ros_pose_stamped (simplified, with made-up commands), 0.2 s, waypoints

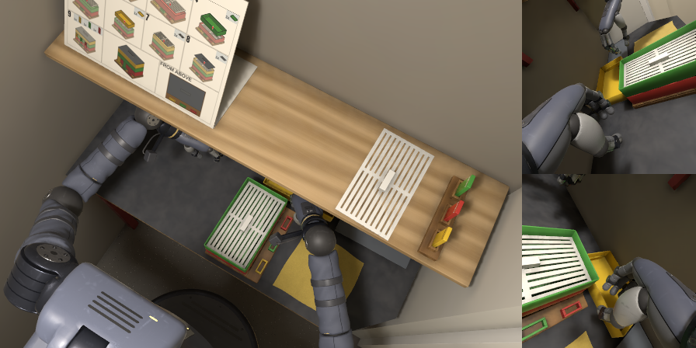R 534 -100 854, 9 7 -99, 78 62 11, 26, tips 15 26 125, 22 67 125, 4 67 126, -13 68 121, -27 69 110. L 536 194 883, 6 -16 -98, -34 92 -17, 34, tips 15 -22 125, 21 -71 125, 4 -71 125, -12 -72 121, -27 -73 110. Base. Camera 160 -166 2115, 31 16 -94, 51 -86 3
right_pose: {position: {x: 0.5335, y: -0.1003, z: 0.8541}, orientation: {x: 0.434, y: 0.899, z: 0.051, w: 0.023}}
right_gripper: {position: 0.0258}
right_thumb: {thumb_x: 0.0151, thumb_y: 0.0263, thumb_z: 0.1247}
right_index: {index_x: 0.0215, index_y: 0.0670, index_z: 0.1255}
right_middle: {middle_x: 0.0038, middle_y: 0.0671, middle_z: 0.1255}
right_ring: {ring_x: -0.0127, ring_y: 0.0677, ring_z: 0.1212}
right_little: {little_x: -0.0272, little_y: 0.0695, little_z: 0.1096}
left_pose: {position: {x: 0.5356, y: 0.1940, z: 0.8828}, orientation: {x: -0.175, y: 0.981, z: -0.086, w: 0.016}}
left_gripper: {position: 0.0338}
left_thumb: {thumb_x: 0.0152, thumb_y: -0.0224, thumb_z: 0.1246}
left_index: {index_x: 0.0209, index_y: -0.0713, index_z: 0.1251}
left_middle: {middle_x: 0.0038, middle_y: -0.0711, middle_z: 0.1255}
left_ring: {ring_x: -0.0121, ring_y: -0.0720, ring_z: 0.1214}
left_little: {little_x: -0.0273, little_y: -0.0735, little_z: 0.1096}
base: {forward: 0.0000, left: 0.0000, turn_left: 0.000}

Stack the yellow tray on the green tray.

right_pose: {position: {x: 0.5676, y: -0.0960, z: 0.8295}, orientation: {x: 0.546, y: 0.837, z: 0.020, w: 0.013}}
right_thumb: {thumb_x: 0.0149, thumb_y: 0.0263, thumb_z: 0.1248}
right_index: {index_x: 0.0215, index_y: 0.0671, index_z: 0.1254}
right_middle: {middle_x: 0.0039, middle_y: 0.0671, middle_z: 0.1255}
right_ring: {ring_x: -0.0127, ring_y: 0.0678, ring_z: 0.1212}
right_little: {little_x: -0.0272, little_y: 0.0696, little_z: 0.1096}
left_pose: {position: {x: 0.5360, y: 0.1942, z: 0.8830}, orientation: {x: -0.175, y: 0.981, z: -0.086, w: 0.015}}
left_gripper: {position: 0.0340}
left_thumb: {thumb_x: 0.0153, thumb_y: -0.0222, thumb_z: 0.1246}
left_index: {index_x: 0.0209, index_y: -0.0714, index_z: 0.1251}
left_middle: {middle_x: 0.0038, middle_y: -0.0712, middle_z: 0.1254}
left_ring: {ring_x: -0.0121, ring_y: -0.0720, ring_z: 0.1213}
left_little: {little_x: -0.0273, little_y: -0.0737, little_z: 0.1096}
base: {forward: 0.0000, left: 0.0000, turn_left: -0.001}
